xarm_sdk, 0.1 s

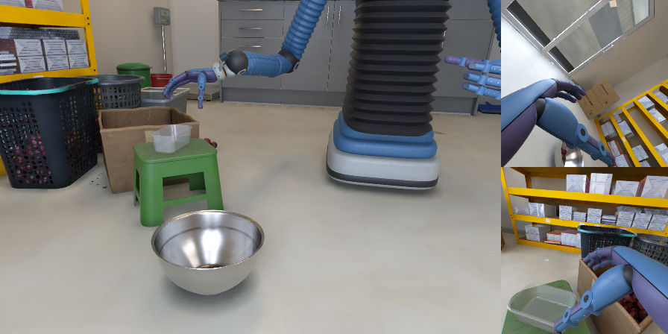R 496 -724 362, 62 -29 -73, -15 -96 24, 116, tips 15 -27 139, 23 111 142, 6 111 142, -11 111 138. L 865 1 516, 3 -99 17, -100 -1 10, 116, tips 15 27 139, 23 -111 142, 6 -111 142, -11 -111 137. Camera 1627 -239 551, -92 -20 -34, -22 98 1
right.set_servo_cartesian([495.7, -723.7, 362.0, 161.5, -39.9, 3.0])
right.set_gripper_position(850)
right.move_thumb(14.8, -27.2, 138.6)
right.move_index(23.2, 111.1, 142.2)
right.move_middle(5.6, 111.0, 141.8)
right.move_ring(-10.5, 111.5, 137.6)
left.set_servo_cartesian([865.3, 1.3, 515.7, 30.1, -79.0, 61.0])
left.set_gripper_position(850)
left.move_thumb(15.1, 26.8, 138.8)
left.move_index(23.0, -110.8, 142.2)
left.move_middle(6.0, -110.8, 142.1)
left.move_ring(-10.5, -111.5, 137.5)

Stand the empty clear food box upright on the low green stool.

finish()
